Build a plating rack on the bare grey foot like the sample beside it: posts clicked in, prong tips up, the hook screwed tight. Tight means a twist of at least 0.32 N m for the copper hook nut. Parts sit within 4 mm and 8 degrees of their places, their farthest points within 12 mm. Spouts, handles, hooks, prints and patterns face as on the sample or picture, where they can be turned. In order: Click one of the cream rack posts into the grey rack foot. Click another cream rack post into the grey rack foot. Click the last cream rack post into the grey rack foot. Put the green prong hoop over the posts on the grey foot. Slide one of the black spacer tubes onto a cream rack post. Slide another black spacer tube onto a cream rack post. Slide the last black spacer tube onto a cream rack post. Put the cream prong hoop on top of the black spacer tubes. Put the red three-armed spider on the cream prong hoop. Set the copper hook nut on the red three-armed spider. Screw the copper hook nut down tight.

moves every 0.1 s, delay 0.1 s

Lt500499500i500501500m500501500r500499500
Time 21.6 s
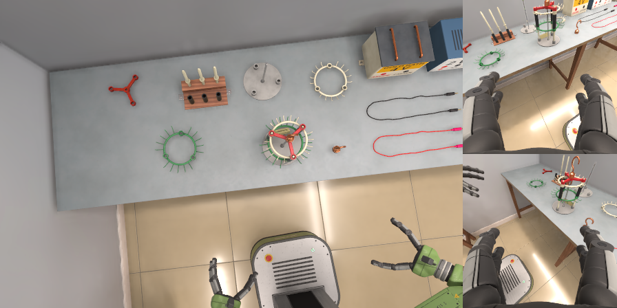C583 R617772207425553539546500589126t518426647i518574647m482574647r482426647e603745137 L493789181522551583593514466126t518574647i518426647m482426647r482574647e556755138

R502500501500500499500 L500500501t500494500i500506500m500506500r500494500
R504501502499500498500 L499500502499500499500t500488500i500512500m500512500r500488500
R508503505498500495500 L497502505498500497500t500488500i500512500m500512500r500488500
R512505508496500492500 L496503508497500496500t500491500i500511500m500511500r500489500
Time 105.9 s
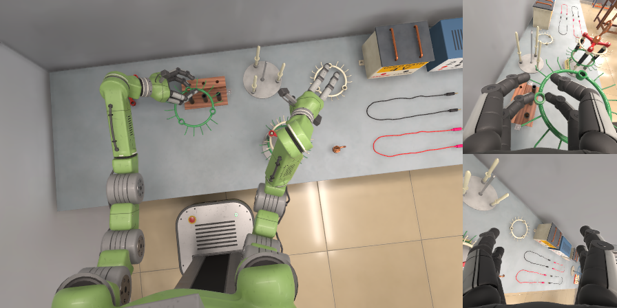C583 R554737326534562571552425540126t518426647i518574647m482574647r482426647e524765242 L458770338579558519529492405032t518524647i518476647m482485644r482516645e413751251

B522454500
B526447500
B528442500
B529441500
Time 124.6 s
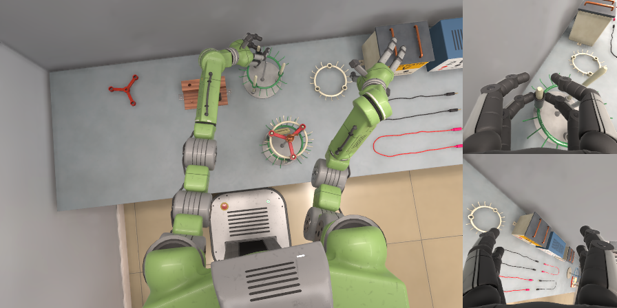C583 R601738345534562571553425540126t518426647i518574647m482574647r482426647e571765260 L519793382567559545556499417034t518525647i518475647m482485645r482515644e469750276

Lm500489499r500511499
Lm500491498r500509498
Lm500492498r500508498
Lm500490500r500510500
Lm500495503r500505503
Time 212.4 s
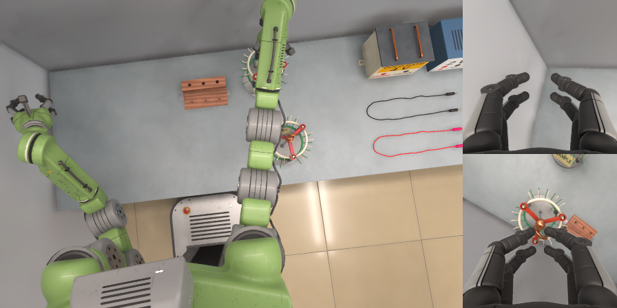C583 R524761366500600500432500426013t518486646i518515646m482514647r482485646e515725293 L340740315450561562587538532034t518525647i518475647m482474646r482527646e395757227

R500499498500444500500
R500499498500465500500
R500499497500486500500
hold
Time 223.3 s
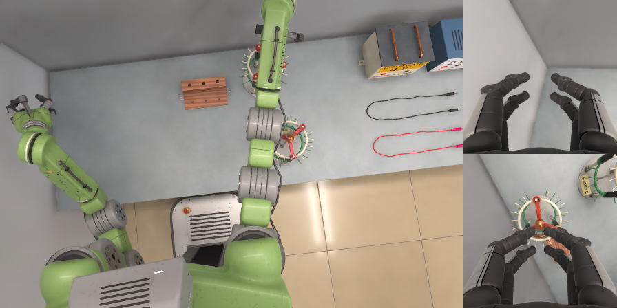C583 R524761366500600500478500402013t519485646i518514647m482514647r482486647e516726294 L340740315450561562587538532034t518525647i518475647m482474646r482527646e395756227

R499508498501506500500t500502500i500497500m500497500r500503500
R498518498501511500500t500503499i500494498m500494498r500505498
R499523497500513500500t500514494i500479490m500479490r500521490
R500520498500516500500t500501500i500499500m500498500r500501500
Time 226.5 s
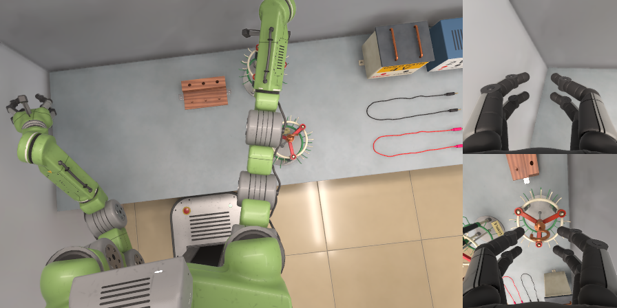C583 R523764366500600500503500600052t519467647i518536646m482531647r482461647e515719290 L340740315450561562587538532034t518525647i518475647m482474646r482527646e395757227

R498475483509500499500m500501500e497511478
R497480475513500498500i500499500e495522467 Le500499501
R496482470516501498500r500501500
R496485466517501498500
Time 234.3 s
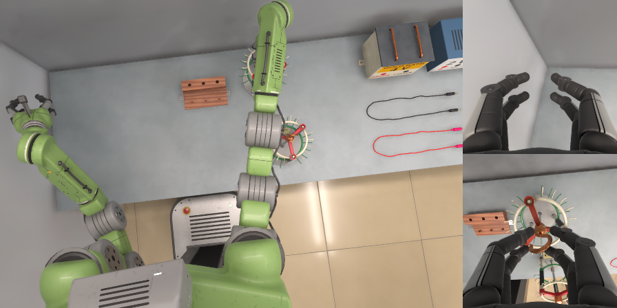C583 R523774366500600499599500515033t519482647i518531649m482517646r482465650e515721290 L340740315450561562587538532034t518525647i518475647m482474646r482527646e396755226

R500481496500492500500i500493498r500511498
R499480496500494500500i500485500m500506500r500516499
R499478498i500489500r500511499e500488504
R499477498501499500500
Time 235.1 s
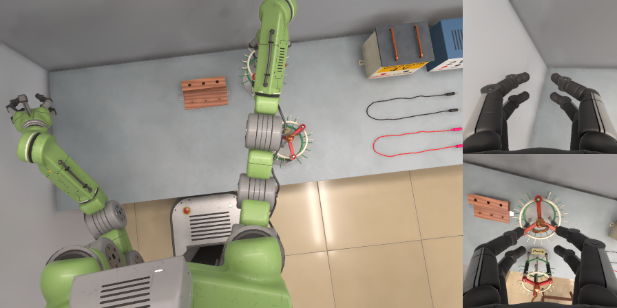C583 R523757364501600507594497534050t519467647i518533647m482533647r482467646e514718285 L340740315450561562587538532034t518525647i518475647m482474646r482527646e396756226

R496484465517500498500
R496484463519500498500
R495485462521500498500
R495484459522500498500
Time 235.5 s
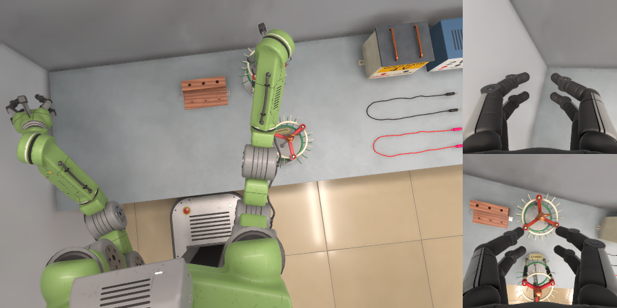C583 R522750350504594533594485532050t519467647i518533647m482533647r482467646e512733266 L340740314450561562587538532034t518525647i518475647m482474646r482527646e396756226

R495483456523500497500
R496485461520500498500
R497489471514500499500
R499495484507500499500
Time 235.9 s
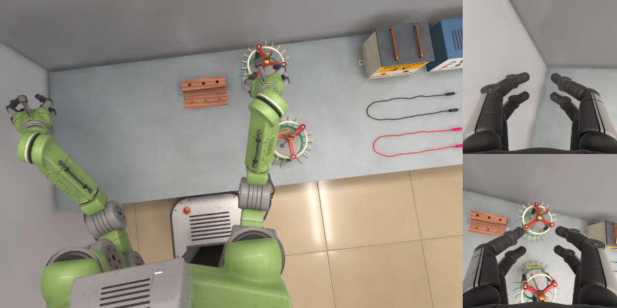C583 R520742334507579561593472525050t519467647i518533647m482533647r482467646e510750244 L340740314450561562587538532034t518525647i518475647m482474646r482527646e396756226

hold
R501501500500500500500
R501500500
hold
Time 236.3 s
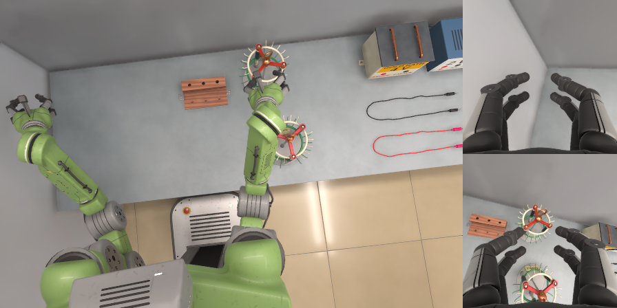C583 R519741331508574566593470523050t519467647i518533647m482533647r482467646e509753240 L340740315450561562587538532034t518525647i518475647m482474646r482527646e396756226

hold
hold
R500499498
hold
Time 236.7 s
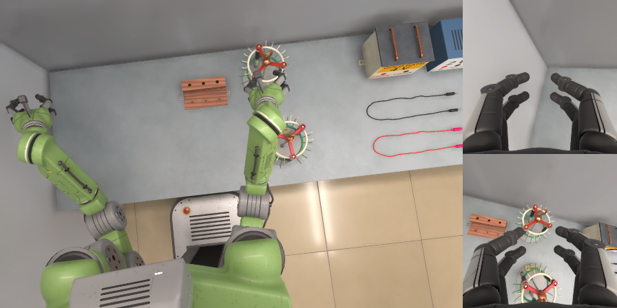C583 R519741331508574566593470523050t519467647i518533647m482533647r482467646e509753240 L340740314450561562587538532034t518525647i518475647m482474646r482527646e396756226

hold
hold
Re500499500 Le498503503
hold
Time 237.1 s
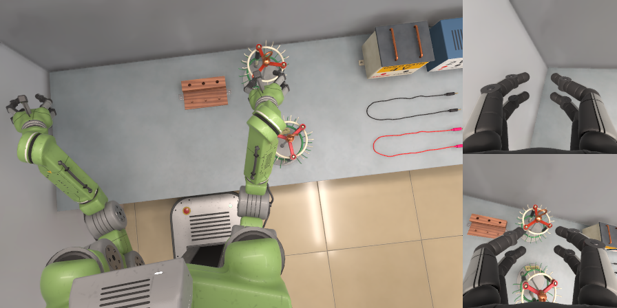C583 R519741331508575566593470523050t519467647i518533647m482533647r482467646e509753240 L340740315450561562587538532034t518525647i518475647m482474646r482527646e396756226

hold
hold
hold
hold
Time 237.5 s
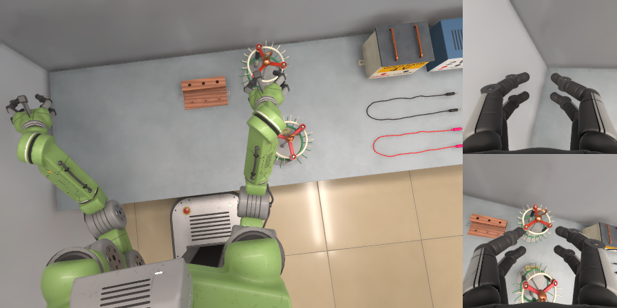C583 R519741331508575566593470523050t519467647i518533647m482533647r482467646e509753240 L340740314450561562587538532034t518525647i518475647m482474646r482527646e395756227

hold
hold
hold
hold
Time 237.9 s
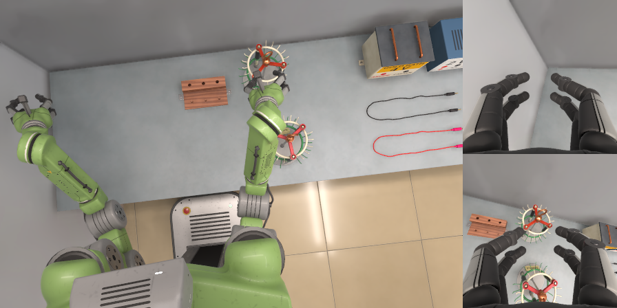C583 R519741331508575566593470523050t519467647i518533647m482533647r482467646e509753239 L340740314450561562587538532034t518525647i518475647m482474646r482527646e395756227

hold
hold
hold
hold
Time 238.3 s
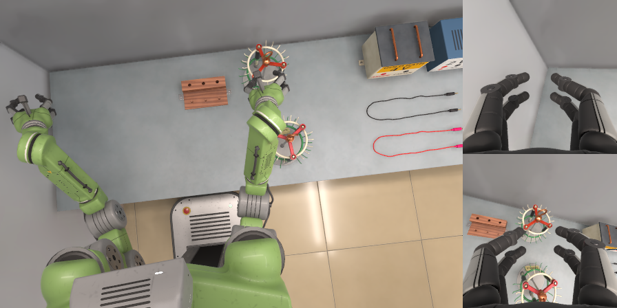C583 R519741331508575566593470523050t519467647i518533647m482533647r482467646e509753239 L340740314450561562587538532034t518525647i518475647m482474646r482527646e395756227

done
